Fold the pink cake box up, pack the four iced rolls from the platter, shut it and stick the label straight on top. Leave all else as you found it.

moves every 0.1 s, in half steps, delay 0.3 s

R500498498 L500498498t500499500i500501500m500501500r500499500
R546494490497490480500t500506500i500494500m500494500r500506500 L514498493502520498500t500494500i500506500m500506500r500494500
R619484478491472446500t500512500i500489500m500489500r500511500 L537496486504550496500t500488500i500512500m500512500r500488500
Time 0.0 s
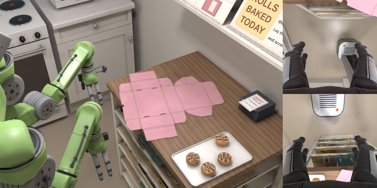C541 R450757446500600500454500589126t518426647i518574647m482574647r482426647e424722379 L432757546500600500546500411126t518574647i518426647m482426647r482574647e392717484

R667466470486462427500t500511500i500489500m500489500r500511500 L553494481504570496500t500489500i500512500m500512500r500488500
R677444469480460419500t500509499i500489499m500489499r500510499 L559494479504574496500t500491500i500511500m500511500r500489500
R667422470474460417500t500506500i500489500m500489500r500511500 L561494481504576494500t500494500i500511500m500511500r500489500
R653400472468462418500t500505500i500489500m500489500r500511500e502530498 L559494481506576494500t500495500i500511500m500511500r500489500e518500501
R635384475462466420500t500505500i500488500m500488500r500512500 L555494481506576494500t500495500i500511500m500511500r500489500
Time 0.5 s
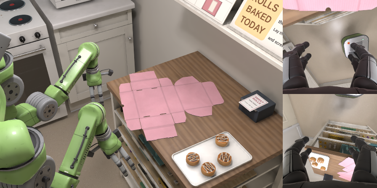C541 R481751441544590496442532575106t518439647i518561647m482561647r482439647e425725379 L442757543503600502503502400105t518561647i518440647m482440647r482560647e396719484

R619370476458468420500t500507500i500489500m500489500r500511500 L555494481506576494500t500493500i500511500m500511500r500489500
R599360481454470422500t500508500i500489500m500489500r500511500 L557492481508574494500t500492500i500511500m500511500r500489500
R579356486450474424500t500508500i500488500m500488500r500512500 L559494481510574494500t500491500i500512500m500512500r500488500
R558354493444478425500t500509500i500488500m500488500r500512500 L559494481510576494500t500491500i500512500m500512500r500488500
R540358498440480425500t500509500i500488500m500488500r500512500 L557494481512576495500t500491500i500512500m500512500r500488500
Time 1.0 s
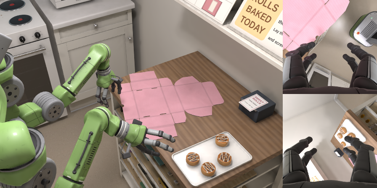C541 R517719435592539495466587536079t518449647i518544647m482544647r482456647e426731379 L458756539510600503438508422078t518551647i518456647m482456647r482544647e402720485

R520366505438482429500t500509500i500488500m500488500r500512500 L555494481512574495500t500492500i500512500m500512500r500488500
R505376512434486431500t500511500i500488500m500488500r500512500 L555494481512574495500t500490500i500513500m500513500r500487500
R491392518431488433500t500512500i500488500m500488500r500512500 L557494481514574495500t500488500i500512500m500512500r500488500
R481410527429490436500t500512500i500494500m500494500r500506500e491496482 L557494481516572495500t500488500i500506500m500506500r500494500
R474430533427492438500t500512500i500495500m500495500r500505500 L555494481516572495500t500487500i500504500m500504500r500496500
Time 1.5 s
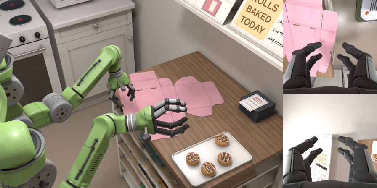C541 R527681436597477509524595482047t518463647i518526647m482526647r482474647e426733377 L474755534516599504403516480047t518537647i518474647m482474647r482526647e409723486

R470452538425494442500t500502499i500497499m500497499r500503499 L555494481516572495500t500498499i500504499m500504499r500496499
R466474540423496444500t500508497i500485495m500485495r500516495 L555494481518572497500t500492497i500515495m500515495r500485495
R466496542421496446500t500503500i500499500m500499500r500501500 L553494483518572497500t500496500i500501500m500501500r500499500
R468518542419496450500 L555494483518572497500t500494499i500505498m500505498r500495498
R470540540417496452500t500502501i500507502m500507502 L555496481520570495500t500489497i500511495m500511495r500489495
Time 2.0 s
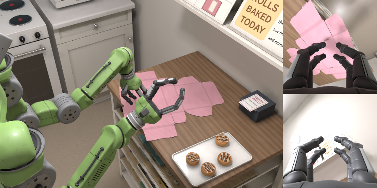C541 R521664447574447542565540436023t518477646i518515646m482515646r482484646e423731373 L489754530522597505413517547022t518523646i518485646m482485646r482515646e418725487

R472562535418496454500 L555494481520570495500t500499500i500495501m500495501r500505501
R473582529416496456500t500502500 L553494481522570497500t500502502
R477598519414494460500 L545494486518560497500
R478612507412490464500 L533496488514544497500
R478624495412488466500 L518496493508526498500
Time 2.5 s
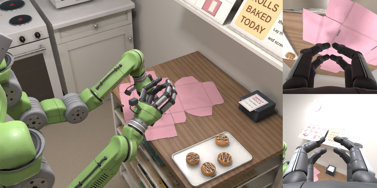C541 R513677458553466578567460438020t518482646i518518646m482518646r482483647e420728370 L505752525528596506461506592013t518516646i518487645m482487645r482513645e426724487

R475632485412484468500 L506498498504512498500
R471634473412480472500
R466634460411478474500
R461632448411474478500 L496498498
R457626438413470480500
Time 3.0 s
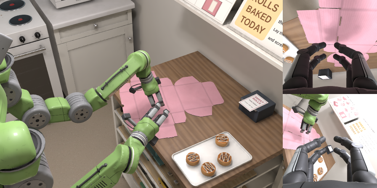C541 R506712456539521589550414498020t518482646i518518646m482518646r482482647e417727369 L510752524531595506482500598020t518518647i518482646m482482646r482518646e428724487

R454614428415466482500
R452600420415462482500
R452584416417458484500
R453570410417456486500
R459552408417454486500
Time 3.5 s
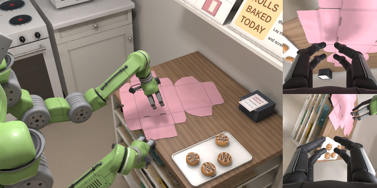C541 R495745438528576559523435572020t518482646i518518646m482518646r482482647e414724367 L510752524531595506482500598020t518518647i518482646m482482646r482518646e428724487

R465536408419452486500
R476518429439464491500
R488506469472484495500
R496500494e504500500 Le506508504
Re523558519
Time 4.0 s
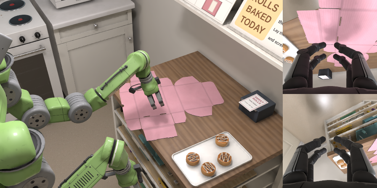C541 R486759414525596508483496599020t518482646i518518646m482518646r482482647e412722364 L510752524531595506482500598020t518518647i518482646m482482646r482518646e428724487

Re523556519
Re523556517
hold
hold
R496500498 L496498498
hold
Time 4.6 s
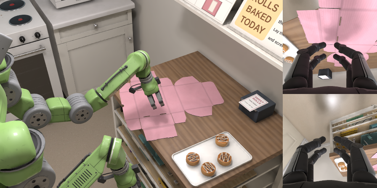C541 R485759413526597505482500598020t518482646i518518646m482518646r482482647e412722364 L510752524531595506482500598020t518518647i518482646m482482646r482518646e429725487

R496498500 L498498498
hold
hold
R498500498
B503505500
B509514500
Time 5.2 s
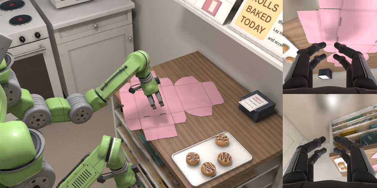C541 R485759413526597505482500598020t518482646i518518646m482518646r482482647e412722364 L509752524531595506482500598020t518518647i518482646m482482646r482518646e429725487

B515523500
R499500510498500500500 B520532500
B525539500
B529546500
B532551500
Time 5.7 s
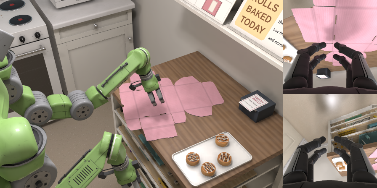C541 R486759423526597506482499598020t518482646i518518646m482518646r482482647e413722374 L510751533531595506482499598020t518518647i518482646m482482646r482518646e430725497

B534555500
B536557500
R498498500 B537558500
B536558500
B535556500
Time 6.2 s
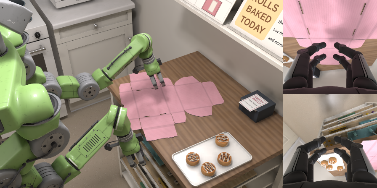C541 R489759456526597505482500598020t518482646i518518646m482518646r482482647e416722406 L513752566531595506482500598020t518518647i518482646m482482646r482518646e432725529

B533553500
B530548500
B525541500
B521534500
B516525500
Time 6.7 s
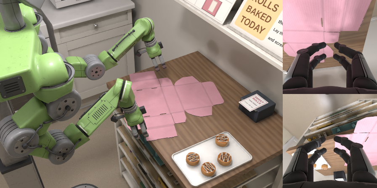C541 R492759490526597505482500598020t518482646i518518646m482518646r482482647e419722440 L516752601531595505482500598020t518518647i518482646m482482646r482518646e435725563

B511516500
B505508500
hold
hold
hold
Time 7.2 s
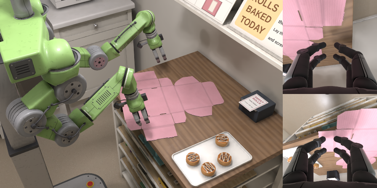C541 R493759505526597505482500598020t518482646i518518646m482518646r482482647e420722454 L517752615531595505482500598020t518518647i518482646m482482646r482518646e436725578

hold
hold
hold
hold
hold
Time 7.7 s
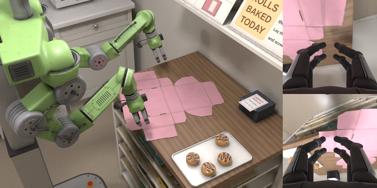C541 R493759504526597505482500598020t518482646i518518646m482518646r482482647e420722454 L517752614531595506482500598020t518518647i518482646m482482646r482518646e437725578

hold
R498526498e500524500 L498534498e500500500
R500552498 L500570498
R500558500 L498580498
R500550500 L498570498
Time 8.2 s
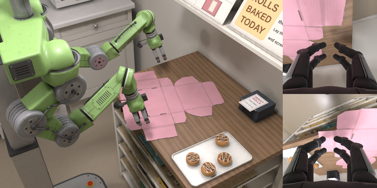C541 R493761504526597505482500598020t518482646i518518646m482518646r482482647e420724454 L517754614530595505482500598020t518518647i518482646m482482646r482518646e436725577

R498544500 L498560498
R498538498 L496552496
R500530500 L496538494
R500522502 L496526494
R504510508 L494512490
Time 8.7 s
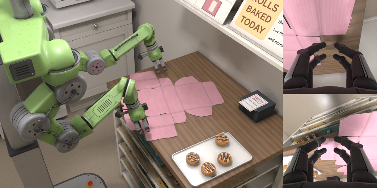C541 R493774504525597505482500598020t518482646i518518646m482518646r482482647e419729453 L517773614530595505482500598020t518518647i518482646m482482646r482518646e432732575

R509502512 L489504489
R518498509500496500500 L492500492500496500500
R528498503500492500500e511500511 L494500500500492500500e502510500
R536498500500488500500 L496498506500488500500
R542498500500488500500 L494498508500486500500
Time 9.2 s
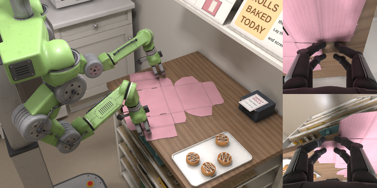C541 R496777506525597505481500598020t518482646i518518646m482518646r482482647e421731455 L516777612531595506481500598020t518518647i518482646m482482646r482518646e430734573

R550498501500486500500 L494498508500486500500
R552500501500484498500 L494500506500486500500
R552500503500484498500 L494500506500484500500
R552500503500484500500 L494498504500484500500
R550502503500486500500 L494498504500484500500
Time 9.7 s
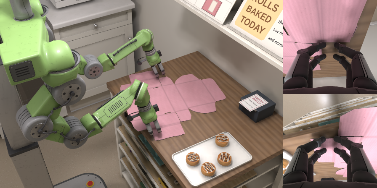C541 R508777507524597508469500595020t518482646i518518646m482518646r482482647e428731461 L515777614530595510469500595019t518518647i518482646m482482646r482518646e430736573

R546500506500488498500i500501501 L496500504500486500500
R538500506500488498500 L496500502500488500500
R532500502500490498500 L496498502500490500500
R516496497 L496494504
R502490494 L498488506
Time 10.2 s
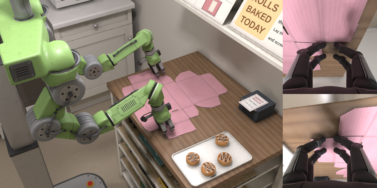C541 R521777508523597511457500590020t518482646i518518646m482518646r482482647e439732467 L514777616528595513457500590019t518517647i518482646m482482646r482518646e430736573

R496474492 L500472508
R496462492 L500462506
R496472494i500499500 L500470502
hold
hold
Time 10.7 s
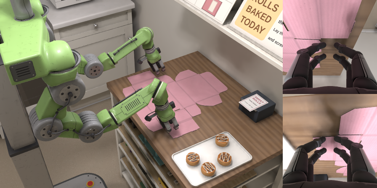C541 R523772507523597511455500589021t518482646i518519647m482518646r482482647e440730467 L514772617528595514455500589019t518518647i518482646m482482646r482518646e431734574

R500498500
hold
hold
hold
R498498498
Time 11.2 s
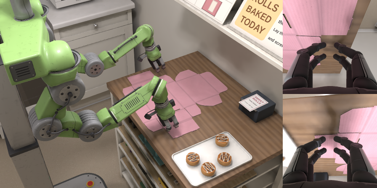C541 R522771507523597511455500589020t518482646i518518647m482518646r482482647e440730467 L514771617528595514455500589019t518518647i518482646m482482646r482518646e431733574

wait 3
R533500520513502511500 L504500498478498497500
R568502541525506525500 L508500496456494496500
R585500550531508528500 L512502497446492495500
R585500552531510528500 L514504495446494495500
R583500550531510528500 L510504495454494494500
R579498548531510526500 L504502494462494494500
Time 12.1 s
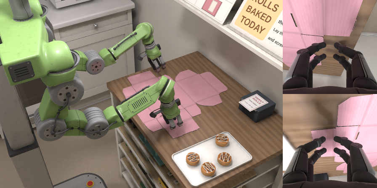C541 R531771512513597522458485590020t518482646i518518647m482518646r482482647e456726472 L515771616529596496452519586020t518518647i518482646m482482646r482518646e434728581

R570500543529508523500 L502504492468496496500
R562502537525508521500 L504506494474496497500
R552508533521506517500 L504510496480498497500
R541510528519506513500 L502514496484498497500
R523516519 L500514494
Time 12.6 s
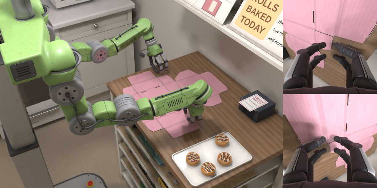C541 R552772526492588547473453584020t518482646i518518647m482518646r482482647e484715477 L518772614534586463450550571020t518518647i518482646m482482646r482518646e436721590

R504518508504502502500 L498512496
R494512502 L496506496500500500500
hold
hold
hold
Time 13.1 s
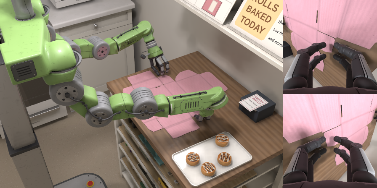C541 R559776532485582556481442579020t518482646i518518647m482518646r482482647e493712478 L519776613536582455450557565019t518517647i518482646m482482646r482518646e437721592

R500502500 L498502498
R498504500 L498504498t500501500
hold
R496502498
Rr500499500 Lt500503501
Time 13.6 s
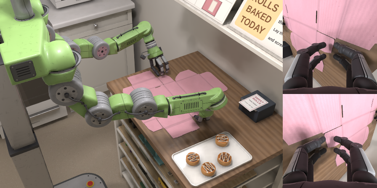C541 R559776532486582556480442579019t518483646i518518647m482518646r482482647e493712478 L519776613535582455450557565018t518517646i518482646m482482646r482518646e437720592

Rt500498501 Lr500501501
R498500500 Lt500504501
R496500506t500497501r500498500 L502500494
R495500512 L506500492t500504501
R493500514t500497501 L505500488t500504501r500502500
R493500512 L505500486
R494498508 L501498490r500501500
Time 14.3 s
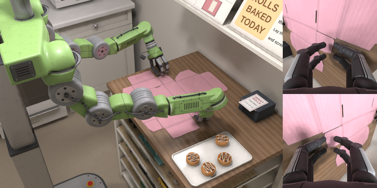C541 R559776532486582556480443579019t518483646i518518647m482518646r482482646e493712479 L520776613535582455449557565019t518517646i518482646m482482646r482518647e437720592

R494494504r500501500 L500496492t500502501r500499500
R496490502t500500501 L500490494t500500501r500499500
R496484502 L500484494
R496476502506500500500t500502500 L498476494496500496500t500498500
R494470502510500501500t500504499e500504496 L498470494492500494500t500496499
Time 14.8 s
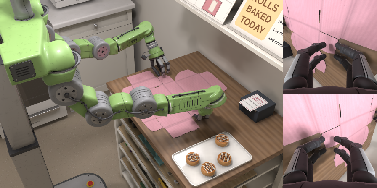C541 R558776534486582555480443580023t518479647i518518647m482518646r482482646e493712479 L521775611535582455449557565023t518521647i518482646m482482646r482519647e437720591

R492464504516500503500t500505498e502510492 L499466490488500491500t500494499
R491462510520500505500t500506498e502508492 L503460486483500487500t500493499
R487464517524500507500t501507498 L507462480479500485500t500492498
R485470523524500507500t501508498 L509468474479500485500t501491498
R485480523518500507500t501507498 L511480473485500489500t501492498
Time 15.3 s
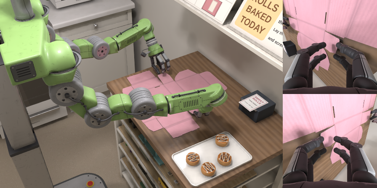C541 R558768535485577562481437575025t518477648i518518647m482518646r482482646e492713477 L521768610539578450452563561025t518524648i518482646m482482646r482518647e436719593

R487490521t500503500 L511490477492500492500
R493496512504502502500t500499501 L505496486
Rt500497502 Lt499503501
R496500500502500500500t500495502 Lt499505502
Rt499494502 L500500496t499506502
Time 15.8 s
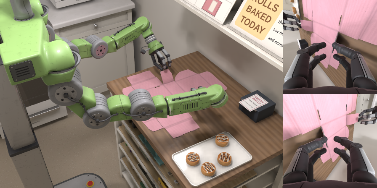C541 R555761540482568571483426565014t519488644i518518647m482518646r482482646e491713477 L523761606545568442459574554013t519511645i518482646m482482646r482518647e435720592

Rt499493502 Lt500507503
Rt500492502 Lt500508503
Rt500492503 Lt500508503
Rt500493503 Lt500508503
Rt500493503 Lt500509503
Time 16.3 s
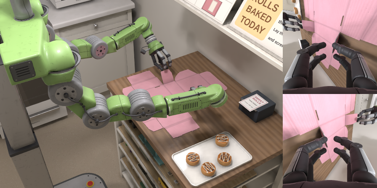C541 R555761540482567572484426565016t518486645i518518647m482518646r482482646e491713477 L523761605545567441459574553015t519513645i518482646m482482646r482518647e435720592

hold
Rt500493502 Lt499509502
hold
R498506500498500500500t500490502i500503499m500503500r500497500 L498506498500498502500t499511502i500496500m500496500r500503500
R507504488488500497500t500483501i500509499m500508500r500491500 L491504516508498508500t500517502i500491501m500491501r500509500
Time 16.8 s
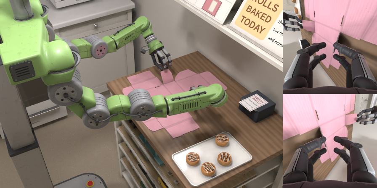C541 R555761540482567572483426565019t518483646i518518647m482518646r482482646e492713477 L523760606545567442459574553018t519517646i518482646m482482646r482518647e435719593

R517512475478500493500t500481501i500510500m500509500r500490500 L484512533519498513500t500519501i500490500m500490500r500510500
R520552467472500491500t500488500m500507500 L482550541525498517500t501509500i500493500m500493500r500507500
R514582469472500493500t500502499 L482582533523500517500t500497499
R501566490482500495500t500507499 L492566506515500511500t500492499
R491526514t500507499 L505528484
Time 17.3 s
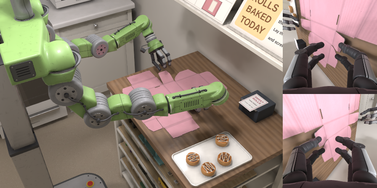C541 R558763536484575564481434573044t518465647i518526646m482525647r482474646e493711478 L521763611541575448454566559045t518535648i518474647m482474647r482526647e436718593

R481502527504500500500t500504500 L510502469500500498500t500497500
R477490529510500501500 L512490465494500494500
R483472525518500503500 L511472471485500489500
R487458519522500507500 L507458478481500485500
R485452523520500507500 L509454474483500485500
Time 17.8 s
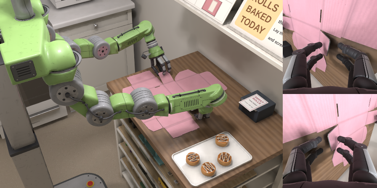C541 R557774537485580557480441578040t518472646i518528647m482528647r482472646e492714480 L521774610536581454450559564040t518528647i518472647m482472647r482528647e437720591

R480456531516500505500 L512456463485500489500
R476464539514500503500 L516464457490500493500
R472476543510500501500 L520476453492500494500
R472488547 L523488449
R472500549 L523500447498500498500t501499499
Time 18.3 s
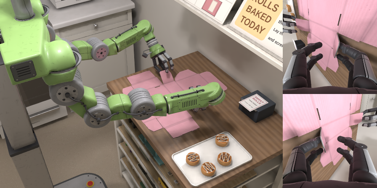C541 R554764545482570570483428567040t518471647i518528647m482528647r482472646e490714480 L525764602544570444457572555040t518528647i518472647m482472647r482528647e436722589

R474510547 L522510451500500500500
R476520541498500500500 L518520457502500502500
R480526533494500498500t500501499 L514528463506500504500
R483528525492500496500 L511528471506500504500
R491518514 L505518484
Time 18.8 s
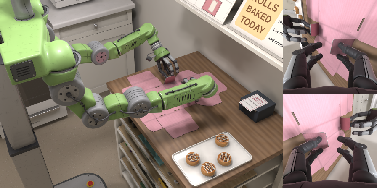C541 R547763558482568571483426565041t518471647i518528647m482528647r482472646e486716485 L532763589545568442458574553040t519528646i518472647m482472647r482528647e438724583

R498504500 L498502498t499500500
R507482478504500502500 L487480519498498498500
R516466457508500502500 L478464539496498494500
R523466445508500502500t501500501 L471468554494500494500
R527474439 L467474558t500501501
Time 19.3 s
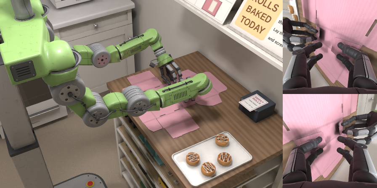C541 R545768562482570569482429568039t518473646i518528647m482528647r482472646e486717486 L534768585544570444457571555039t519527646i518472647m482472647r482528647e438724582

R531476436498500500500t500499501 L467478562500500502500e496482536
R529478440494500498500 L469478558504500504500e498482530
R516484463 L480486535e501486520
Le504490508
hold
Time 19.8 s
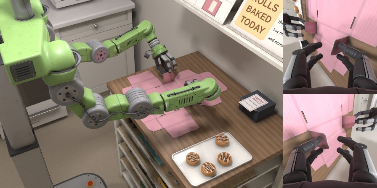C541 R552761547482568571483427566040t519472647i518528647m482528647r482472646e490713480 L526761600546568443457573553040t518528647i518472647m482472647r482528647e436721590

L498496498
hold
hold
R462506470496494498500t500506500i500495500m500495500r500505500 L455506488504508504500t500494500i500505500m500505500r500495500e479514487
R429514442492486496500r500510500 L411514476508514506500i500510500m500510500
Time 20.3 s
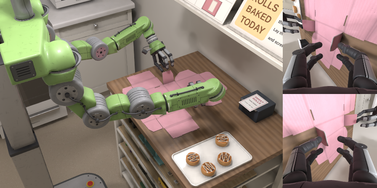C541 R554759544482569570482428567040t518472647i518528647m482528647r482472646e490712479 L525759603545569443457572554040t518528647i518472647m482472647r482528647e435720590

R410518428490484497500t500506500i500495500m500495500r500504500 L388518470510518503500t500494500i500505500m500505500r500495500
R408518427490482497500t500506500i500495500m500495500r500504500 L386520470508518504500t500494500i500505500m500505500r500495500
R410518428492482496500i500495500m500495500r500503500 L390518472508518506500i500503500m500503500r500495500
R414522430490480497500t500503499i500496499m500496499r500504499 L395522473508518508500t500494498i500509498m500509498r500491498
R414522430490480497500t500509497i500487496m500488496r500513496 L395522473508520508500t500499500i500502500m500502500r500498500
